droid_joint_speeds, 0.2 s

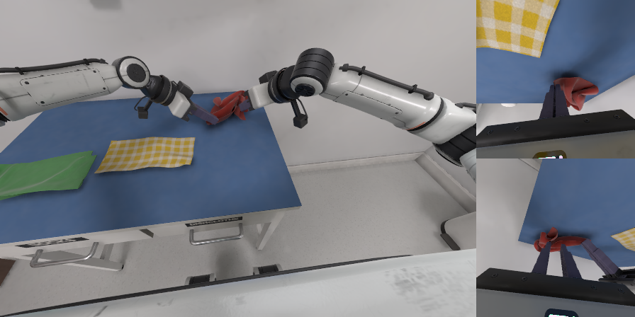R joints 76 42 -71 110 50 -66 46, 601 -95 844, 68 31 -67, -40 92 2, 25. L joints 94 32 -101 81 112 -43 -26, 606 22 794, 27 -61 -75, 91 40 0, 2. Torso joints 187. Base. Head -7 52. Camera 145 -9 1149, 62 -7 -78, -12 -99 0

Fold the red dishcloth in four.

[-0.25, -0.11, 0.02, -0.05, -0.42, 0.04, 0.60, 0.80, 0.00, 0.00, 0.00, 0.01, 0.00, 0.00, 0.00, 0.97, 0.000, 0.000, 0.000, 0.00, 0.00, 0.00]
